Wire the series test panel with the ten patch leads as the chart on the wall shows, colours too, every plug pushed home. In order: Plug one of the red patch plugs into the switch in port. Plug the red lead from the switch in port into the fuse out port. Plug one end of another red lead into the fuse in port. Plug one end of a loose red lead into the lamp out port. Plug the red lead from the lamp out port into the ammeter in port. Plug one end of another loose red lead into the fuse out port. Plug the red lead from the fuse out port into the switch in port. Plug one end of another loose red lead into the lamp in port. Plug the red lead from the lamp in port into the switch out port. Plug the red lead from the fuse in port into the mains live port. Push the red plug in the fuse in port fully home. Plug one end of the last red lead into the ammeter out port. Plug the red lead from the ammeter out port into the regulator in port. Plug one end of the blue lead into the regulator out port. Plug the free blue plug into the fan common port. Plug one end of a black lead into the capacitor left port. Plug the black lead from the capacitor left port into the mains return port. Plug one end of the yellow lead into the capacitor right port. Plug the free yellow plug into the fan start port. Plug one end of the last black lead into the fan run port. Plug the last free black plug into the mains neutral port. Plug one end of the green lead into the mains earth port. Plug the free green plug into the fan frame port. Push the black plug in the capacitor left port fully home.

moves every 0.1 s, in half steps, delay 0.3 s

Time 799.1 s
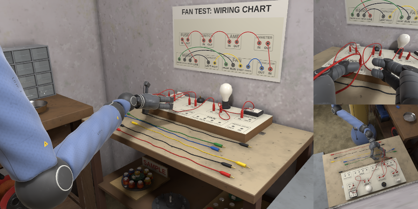C519 R507603556556526579582500442029t500473659i515524660m485525660e437590380

R498496501
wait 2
R499496498
R508496491
R519498479
R533500467
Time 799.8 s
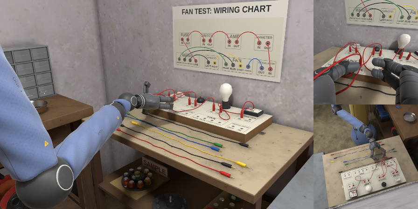C519 R507603556556526579582500442029t500474659i515524660m485525660e438590380

R545500457e529488463
R553498451e535484458
R554496452e535482458
R551494458e532484463
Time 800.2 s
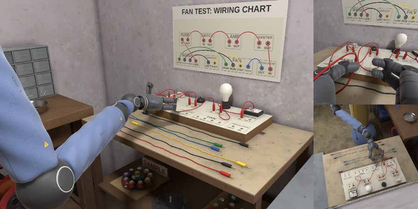C519 R513603551556526579581500442029t500474659i515524660m485525660e441589374

R541496465e525486471
R529496473e519490479
R519496482e514492486
Re508496494
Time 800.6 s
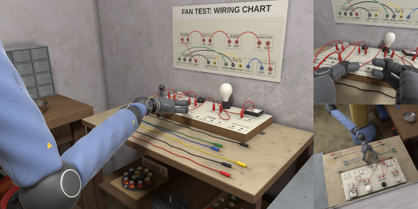C519 R525603541556526579582500442028t500474659i515524660m485525660e448585366

hold
R497496500
hold
hold
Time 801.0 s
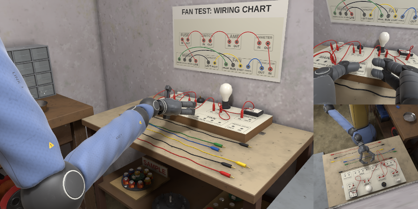C519 R529603538556526579582500442028t500474659i515524660m485525660e449584364

hold
hold
hold
R499478498503496500500t500501499i500499500m500499500
